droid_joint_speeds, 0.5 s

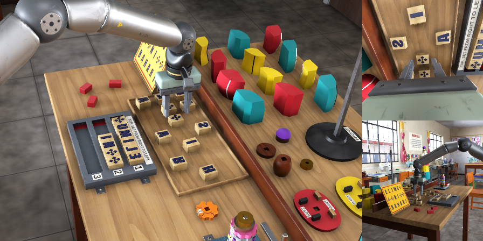R joints -23 54 -10 65 9 62 103, 671 206 834, 0 0 -100, -100 -1 0, 47. Torso joints 446. Base. Camera 277 -789 1643, 30 73 -62, 94 -34 5

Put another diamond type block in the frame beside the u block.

[0.00, 0.05, 0.00, 0.03, 0.01, -0.08, -0.01, 0.57, 0.000, 0.000, 0.000, 0.000]
